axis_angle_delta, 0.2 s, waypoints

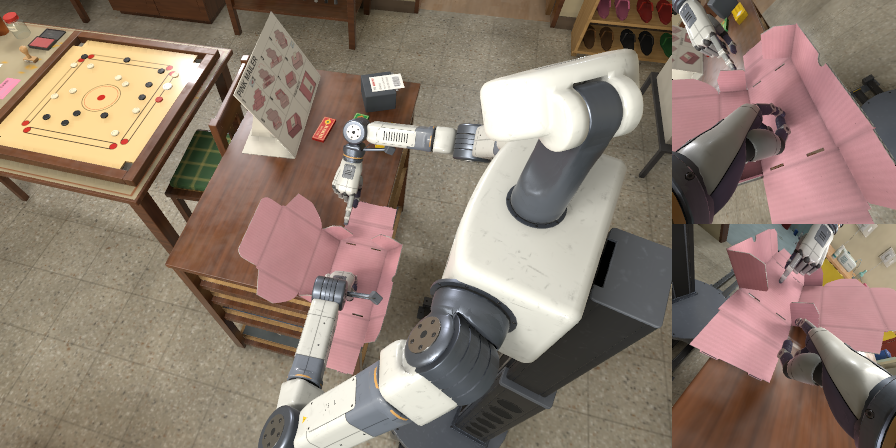R 498 -243 852, 0 -1 -100, -18 98 -1, 0, tips 33 78 94, 27 143 97, 5 40 64, -10 38 59, -22 37 55. L 356 51 842, -7 15 -99, -35 92 17, 0, tips 33 -78 95, 29 -110 121, 5 -40 64, -10 -37 59, -22 -38 54. Base. Camera 83 432 1965, 32 -44 -84, -86 -50 -7

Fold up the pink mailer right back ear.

right position: 0.3 -0.2 -0.1; rotation: 0.21 0.02 0.98 1.0; thumb: 0.0 0.0 0.0; index: 0.0 0.1 -0.1; middle: 0.0 0.0 0.0; ring: 0.0 0.0 0.0; little: 0.0 0.0 0.0
left position: -0.1 0.2 -0.7; rotation: 0.95 0.31 0.06 2.0; thumb: 0.0 0.0 0.0; index: 0.0 -0.2 -0.1; middle: 0.0 -0.1 -0.1; ring: 0.0 0.0 0.1; little: 0.0 0.0 0.0
base: 0.0 0.0 0.0
